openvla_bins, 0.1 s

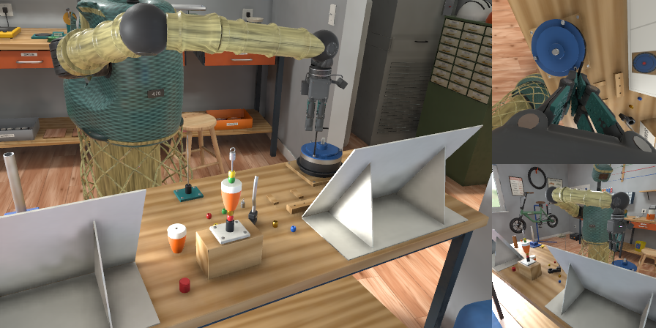R 204 -117 1249, -3 90 44, -9 44 -90, 3. Camera 613, 5 -90 -44

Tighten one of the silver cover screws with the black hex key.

129 127 129 126 164 146 0
